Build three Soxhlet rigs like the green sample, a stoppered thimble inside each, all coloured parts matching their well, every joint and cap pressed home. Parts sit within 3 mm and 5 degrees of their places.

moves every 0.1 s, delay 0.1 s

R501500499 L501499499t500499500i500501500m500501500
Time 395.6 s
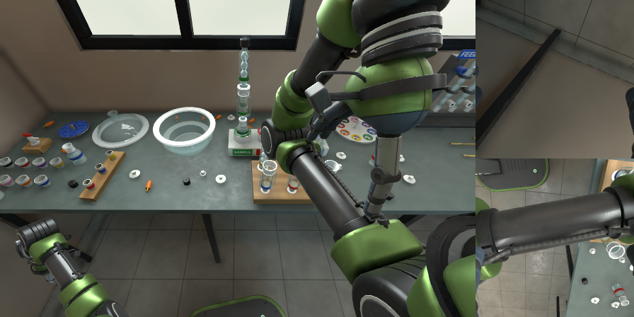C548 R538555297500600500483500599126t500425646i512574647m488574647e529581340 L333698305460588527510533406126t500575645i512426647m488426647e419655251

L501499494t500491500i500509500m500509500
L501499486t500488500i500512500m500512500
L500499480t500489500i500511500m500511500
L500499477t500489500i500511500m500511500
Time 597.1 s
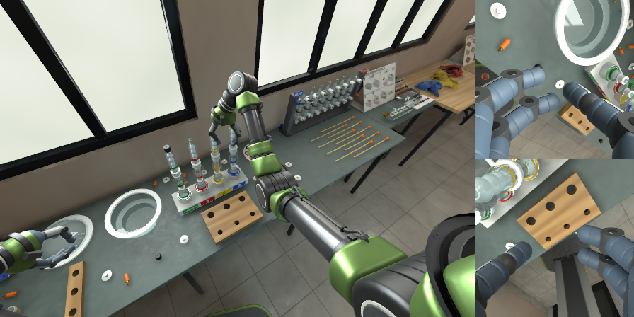C548 R491633392503599490600496494041t500471645i512529647m488529647e529620324 L377645298510591539523459588009t500516645i512483647m488498644e428658236

R568553500495519496500
R567553501496521496500
R567554501496522496500
R566554501497523496500
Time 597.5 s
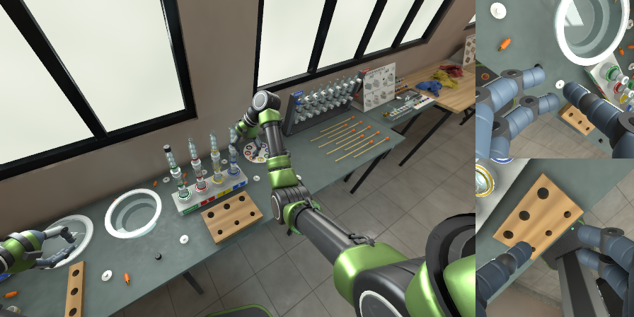C548 R513650392504599484597492476041t500471645i512529647m488529647e540629318 L377645298510591539523459588009t500516645i512483647m488498644e428658236

R566555500497523496500
R565555500498523496500
R564555500500522496500
R564556500501522496500
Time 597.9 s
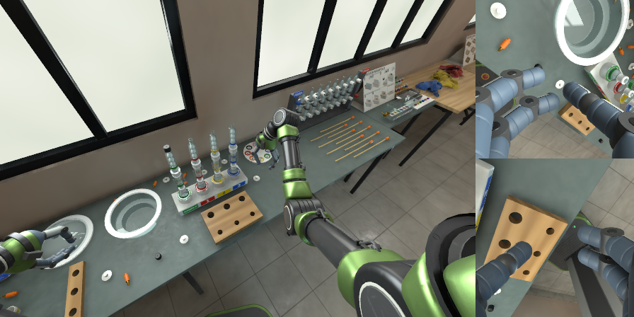C548 R533668392504598479587487453041t500471645i512529647m488529647e549636312 L377645298510591539523459588009t500516645i512483647m488498644e427658236

R563557499502522495500
R562558498503522495500
R560560498504521495500
R556562498506520495500
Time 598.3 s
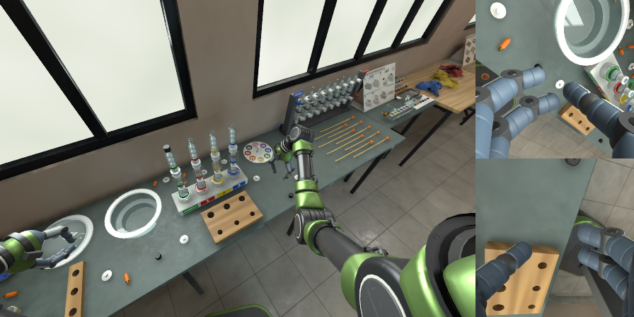C548 R553686392503598479573484433041t500471645i512529647m488529647e556641306 L377645298510591539523459588009t500516645i512483647m488498644e427658236

R548564497507518495500
R537563497508516495500
R525556497507512495500
R513544498
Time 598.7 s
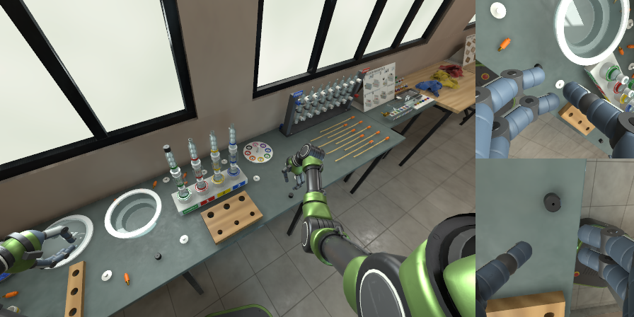C548 R569706391504599484556485419041t500471645i512529647m488529647e560644301 L377645298510591539523459588009t500516645i512483647m488498644e427658236

R505530498504504497500
hold
R500507499
hold
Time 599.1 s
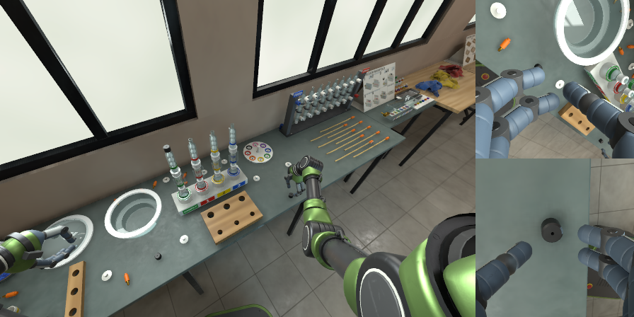C548 R573718391506599488550487414041t500471645i512529647m488529647e560645299 L377645298510591539523459588009t500516645i512483647m488498644e427658236

hold
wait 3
R499498499
R498498499
hold
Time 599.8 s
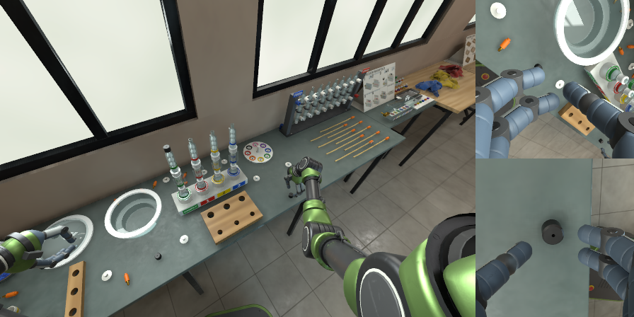C548 R572718391507599489550487414041t500471645i512529647m488529647e560645299 L377645298510591539523459588009t500516645i512483647m488498644e427658237

hold
hold
hold
R501510499500499501500t500501500i500499500m500499500
R501519499t500510497i500492498m500492498
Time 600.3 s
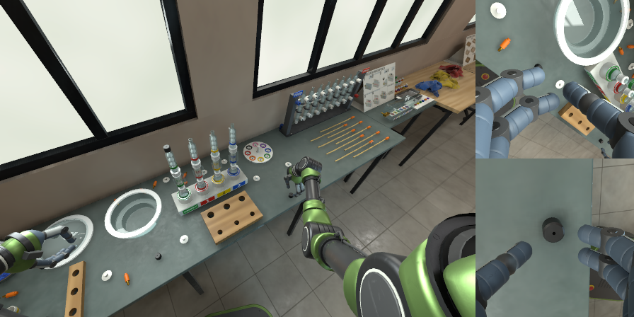C548 R572718391507599489550487414041t500471645i512529647m488529647e560646299 L377645298510591539523459588009t500516645i512483647m488498644e427658237

R501526499t500503500i500497500m500496500
R500526499500500500500t500508498i500493498m500493498
R500518499t500518494i500485496m500485496
Rt500503500i500498500m500497500
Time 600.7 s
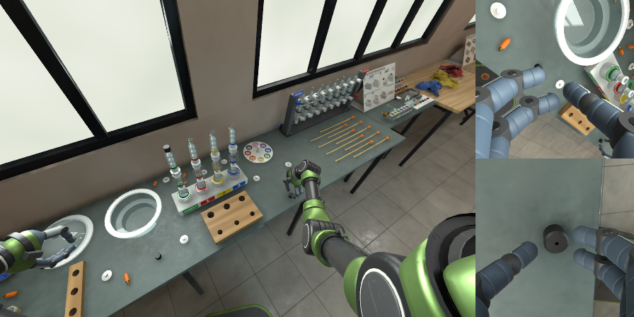C548 R572725391506599489550487415030t500476644i512524646m488523646e561644301 L377645298510591539523459588009t500516645i512483647m488498644e427658237

Rt500493503i500504502m500505502
Rt500489504i500507503m500507503
R500501499m500505501
Rt500498500i500502500m500502500
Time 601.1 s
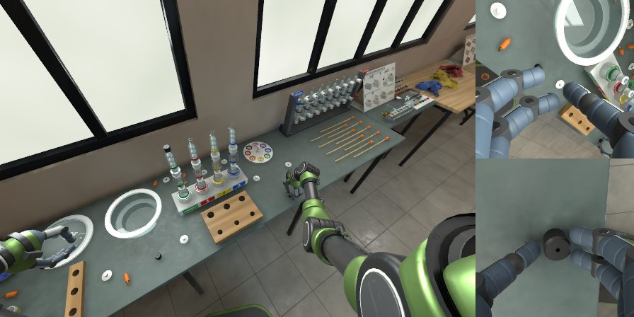C548 R572727391506599489550487415029t500477645i512523646m488523647e561644302 L377645298510591539523459588009t500516645i512483647m488498644e427659237

hold
Rt500506500i500494500m500495500
Rt500505500i500495500
Rt500505500i500495500m500495500
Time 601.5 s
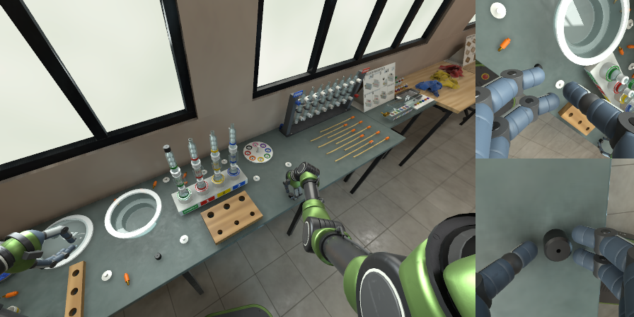C548 R572728391506599489550487415028t500477646i512522647m488522647e561643302 L377645298510591539523459588009t500516645i512483647m488498644e427658236

Rt500505500i500494500m500495500
Rt500505500m500495500
Rt500505500i500495500m500495500
Rt500500499i500500499m500498500
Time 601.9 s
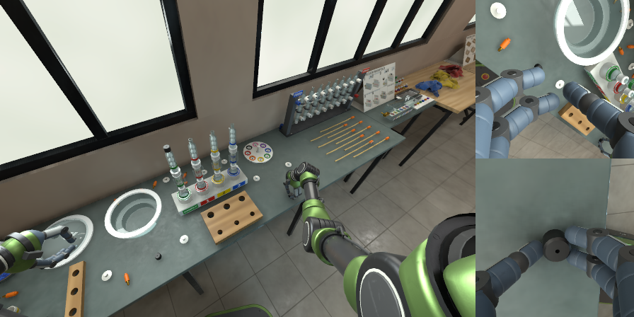C548 R572728391506599489550487415018t500482646i512517647m488517647e561644302 L377645298510591539523459588009t500516645i512483647m488498644e427659237

Rt500513494i500489496m500490496
Rt500526487i500479491m500480491
Rt500534479i500471486m500473486
R500492499499500500500t500532481
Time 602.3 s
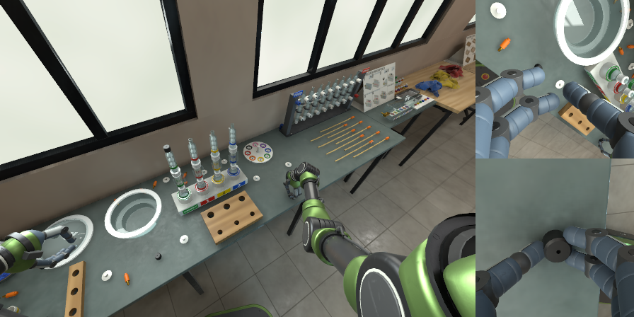C548 R572728391506599489550487415014t500485644i512516646m488515646e561643302 L377645298510591539523459588009t500516645i512483647m488498644e427658237

R500480500498499501500
R496463503496496502500t500530483m500472486
R490445506493492504500
R481432511491489505500
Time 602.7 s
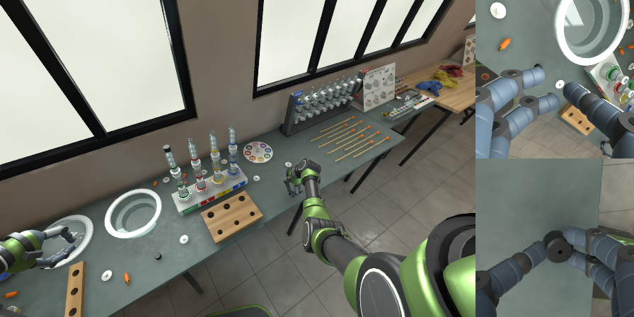C548 R572721392505599486552486416013t500486643i512516646m488516646e561644302 L377645298510591539523459588009t500516645i512483647m488498644e427658237

R472425515490487505500
R465424518491486504500
R459424519493485503500
R456425519495485502500
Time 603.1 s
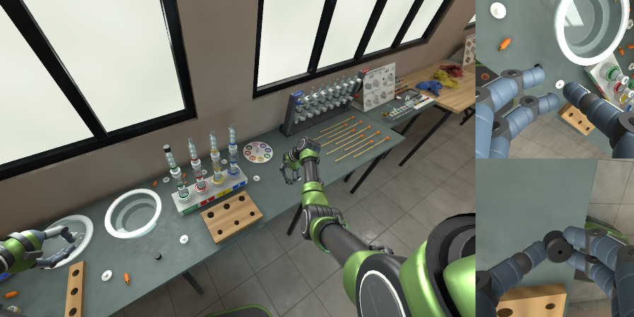C548 R563698397503597478564481426013t500486643i512516646m488516646e560638309 L377645298510591539523459588009t500516645i512483647m488498644e427658236

R455425519497486502500
R454426518499487502500
R454427518500487502500
R452427517501488502500
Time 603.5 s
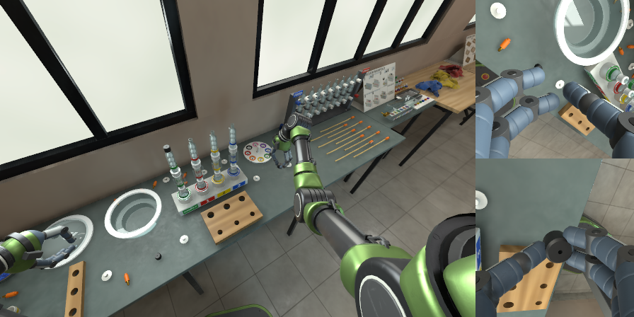C548 R549675403505597475575480437013t500486643i512516646m488516646e555630319 L377645298510591539523459588009t500516645i512483647m488498644e427658236

R452427517502489502500
R452427516503489502500
R451428515504490502500t500529484i500471486
R450428514505490502500
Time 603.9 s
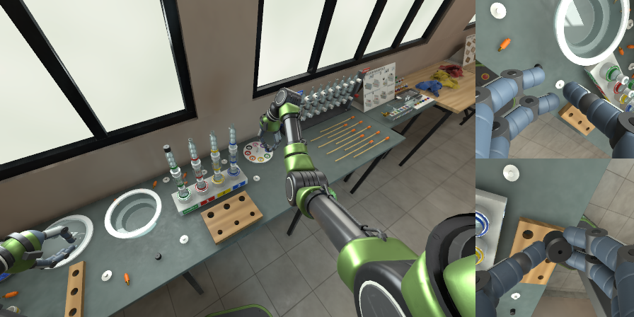C548 R534652409506597478583483447013t500486643i512516646m488516646e549619327 L377645298510591539523459588009t500516645i512483647m488498644e428658236

R449429512505491502500
R448430512507490502500
R445432510507490501500
R443438509508490500500
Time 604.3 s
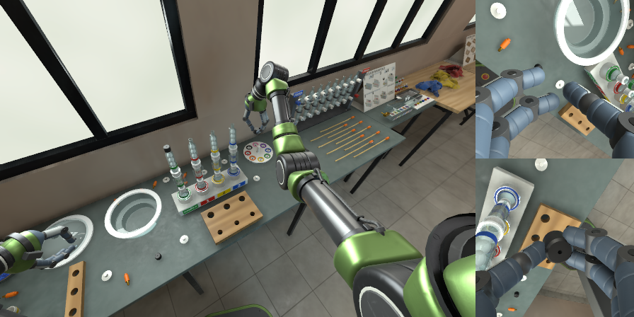C548 R517630414506599485588487455013t500486643i512516646m488516646e541607334 L377645298510591539523459588009t500516645i512483647m488498644e428658236

R444446507508490499500
R449463505508491498500
R458484503506493497500
R470503502503495497500
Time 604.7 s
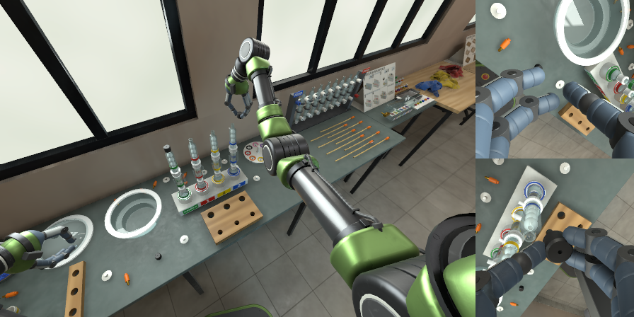C548 R500614417509599494593489464013t500486643i512516646m488516646e531594337 L377645298510591539523459588009t500516645i512483647m488498644e428658236

R483517501
R493519500500499499500
hold
R501506499i500471485m500471485
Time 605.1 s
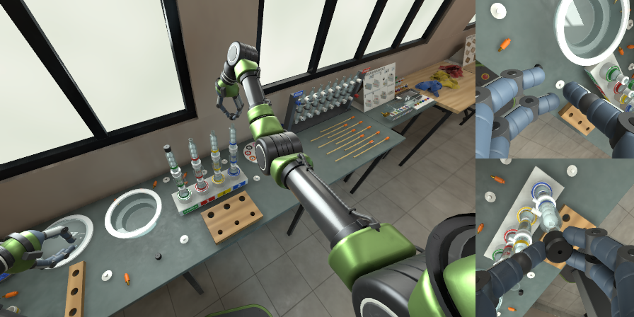C548 R494619418512599496593487467013t500486643i512516646m488516646e526592337 L377645298510591539523459588009t500516645i512483647m488498644e428658236

hold
hold
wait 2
R503500498
hold
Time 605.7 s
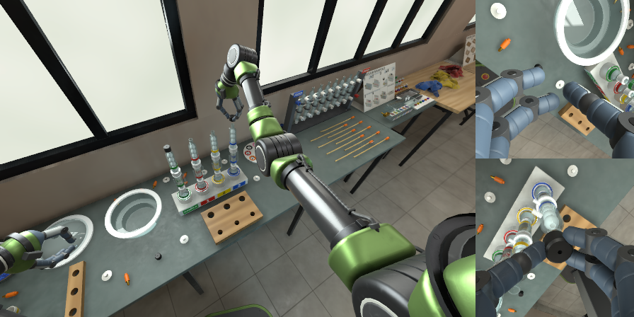C548 R494620418512599496593487467013t500486643i512516646m488516646e526593336 L377645298510591539523459588009t500516645i512483647m488498644e428658236

Rt500528485
hold
hold
R501501498500500499500
R501503498500500497500
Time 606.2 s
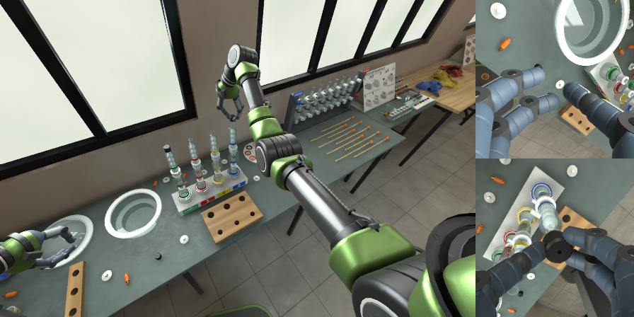C548 R494620418512599496593487467013t500485644i512516646m488516646e526594336 L377645298510591539523459588009t500516645i512483647m488498644e428658236

R501505498499500496500
R501506498499500496500
R500506498500500496500
R500507497500500497500
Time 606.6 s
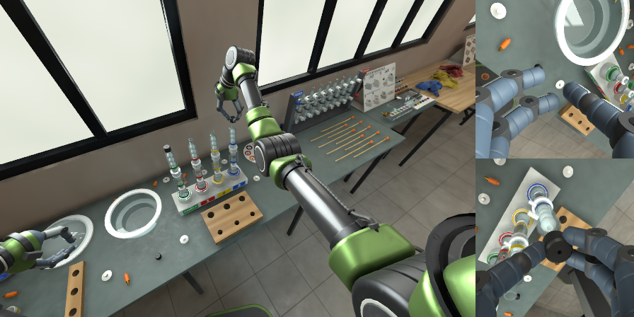C548 R494622417516599495593484467013t500485644i512516646m488516646e525593336 L377645298510591539523459588009t500516645i512483647m488498644e428658236

R501507497500500497500
R501507498
R501507498
R501507499
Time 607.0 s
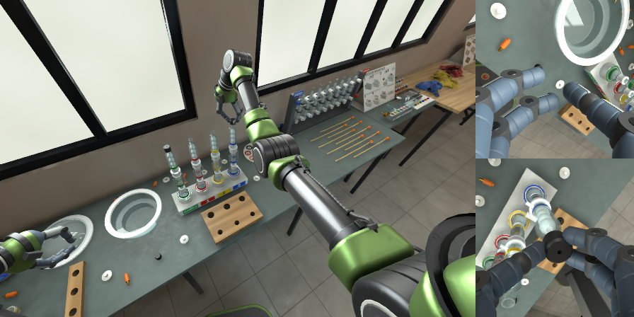C548 R494624417519598495592481467013t500485644i512516646m488516646e524594336 L377645298510591539523459588009t500516645i512483647m488498644e428658236

R501507499
R502507499
R502506498
R502506498
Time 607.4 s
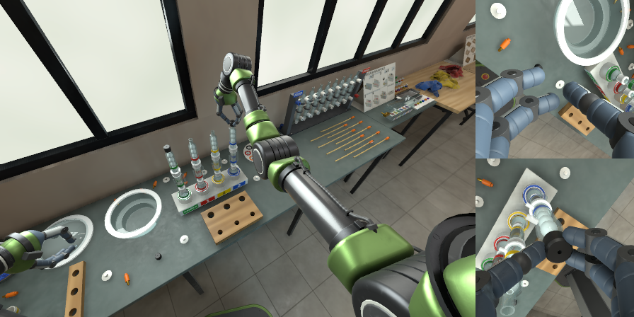C548 R494627417519598495592480467013t500485644i512516646m488516646e524595335 L377645298510591539523459588009t500516645i512483647m488498644e428658236

R501506498
R501506499
R501506499
R501507499t500528486m500471484
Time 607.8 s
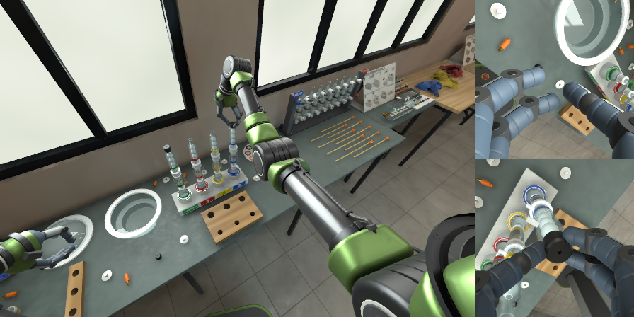C548 R494628417519598495592481467013t500485644i512516646m488516646e524596335 L377645298510591539523459588009t500516645i512483647m488498644e428659236

R502509498
R502511498
R502513499
R502514499
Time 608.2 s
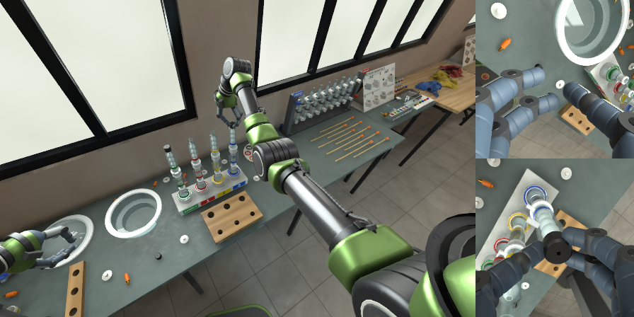C548 R494629418519598496592481466013t500485644i512515646m488515645e524596336 L377645298510591540523459588009t500516645i512483647m488498644e428659237

R502516499t500532481i500473487m500474488
hold
R501500500500500500500
R502500499499500500500
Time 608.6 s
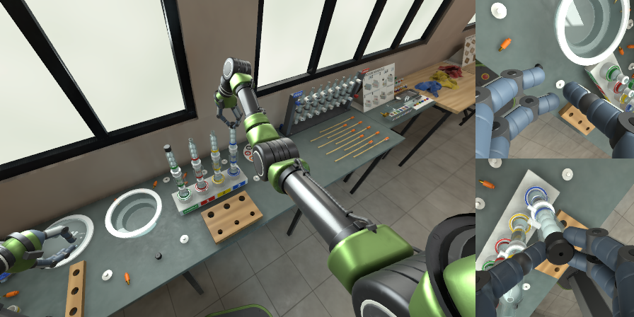C548 R494629419518598496592481466012t500487643i512516646m488517646e524596336 L377645299510591540523459588009t500516645i512483647m488498644e428659238

hold
hold
hold
hold
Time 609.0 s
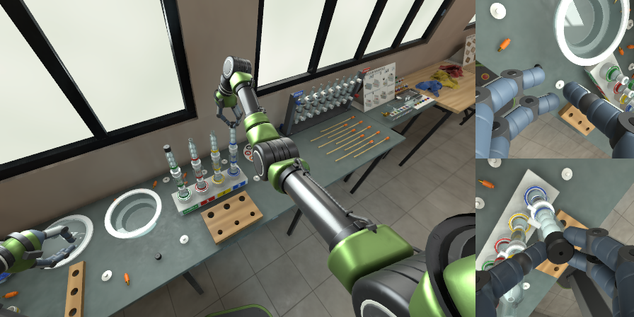C548 R494629418518598495592481466013t500487643i512516646m488517646e524596335 L377645298510591539523459588009t500516645i512483647m488498644e428658236

hold
hold
R502501498499500500500t500526486i500476489m500476489 L494508495498495498500t500501500i500501499m500489502
R502500498t500511495i500489496m500489496 L486517490495490495500t500509500i500493499m500478502
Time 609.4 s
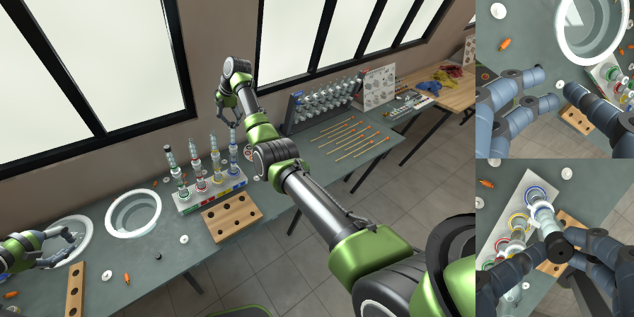C548 R494629418518598495592481466013t500487643i512516646m488517646e524596335 L377645298510591539523459588009t500516645i512483647m488498644e428659236

Rt500499500i500501500m500501500 L473531482491483492500i500493500m500480502
R502498498t500498500i500501500m500502500 L463541476488478491500
R502491498t500498500i500502500m500503500 L456550470486475490500
R502481498t500497500i500503500m500504500 L452554467485473491500
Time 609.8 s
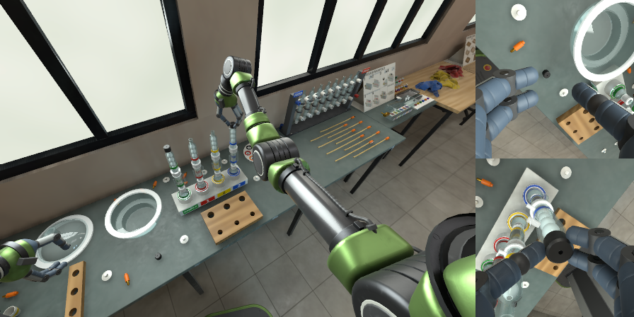C548 R494629417519598494592481467018t500484643i512519647m488518646e524596335 L368655293511594533503467594031t500525645i512477647m488477646e428659236

R505468497501500503500t500493501i500506500m500507500 L451556466485473492500
R509460493502500506500t500491502i500506500 L451556465485474494500
R521465485501500511500t500494502i500504500m500503500 L451557464485475496500
R534475477500499514500t500497501 L452557464485476497500
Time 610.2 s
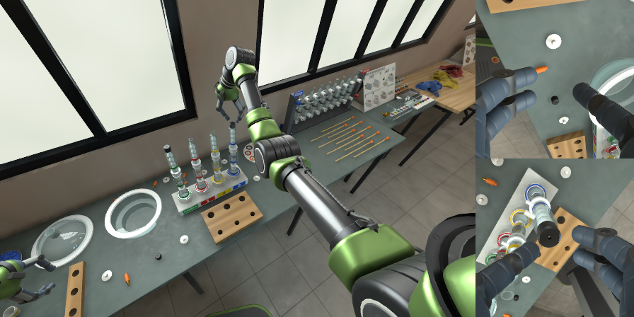C548 R495619416515599496593484466031t500476645i512524647m488525646e525594336 L353673282513597521473483595032t500525645i512476647m488476646e427658235

R549490467498500516500 L452558464484477499500
R560502459498500517500 L454558465484478500500
R566512453499501516500t500499500 L456560466483480502500
R568518450500501515500 L459561468484483503500
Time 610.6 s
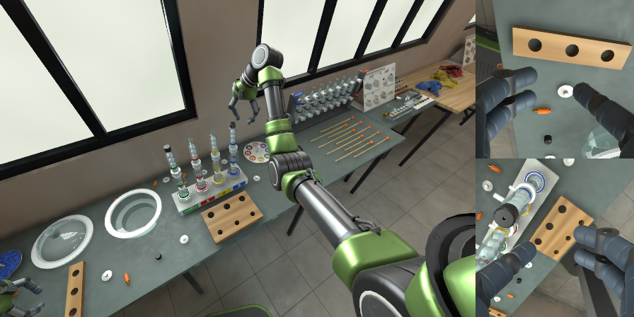C548 R509616407498600496594500466033t500475645i512525647m488525646e536606333 L337692271512599507450500587032t500525645i512476647m488476646e422658235

R567522448502503514500 L467560473485486504500
R566524447503505513500 L475557479487490504500
R565525447504506512500 L486547487491494503500
R565525447504508510500 L493536494
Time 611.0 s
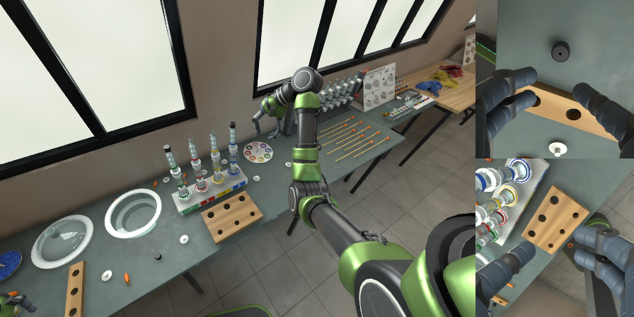C548 R529622391483599499592516463034t500474645i512525647m488525646e551626322 L327710263510599493437511577032t500525645i512476647m488476646e417656236

R564525446504509509500 L498521498
R564524445504510507500 L500510500499499501500
R562524444503511506500
R562523444503512505500
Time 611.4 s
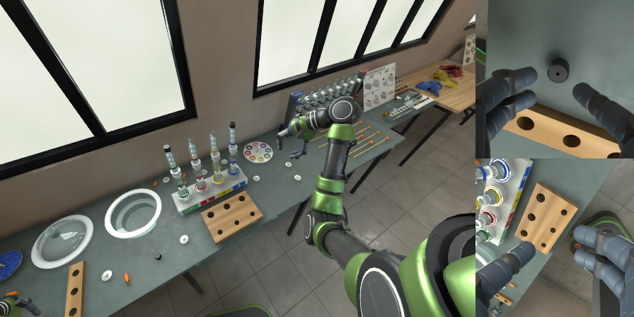C548 R548630374474596507586527456034t500474645i512525647m488525646e563641306 L325718262509599490436513576032t500525645i512476647m488476646e416656236

R561523444503515504500 L500500499
R560523443503517503500
R559522443504519502500
R557521443504521501500
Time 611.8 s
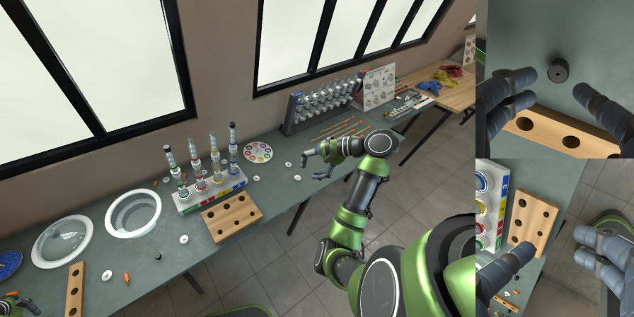C548 R567637357471594515576532444034t500474645i512525647m488525646e568650287 L325718262508599490436513575032t500525645i512476647m488476646e416656236

R554520445504522501500
R549518450504523501500
R538514460505520502500
R527510471505516501500
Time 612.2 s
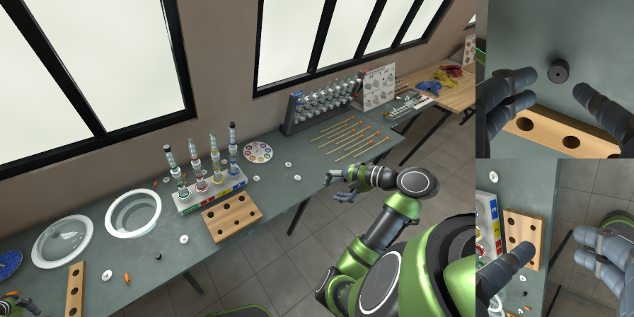C548 R584644341475593527560537429034t500474645i512525647m488525646e566656269 L325718262508599490436513575032t500525645i512476647m488476646e416656237

R516505483503510501500
hold
hold
R502500498500501500500
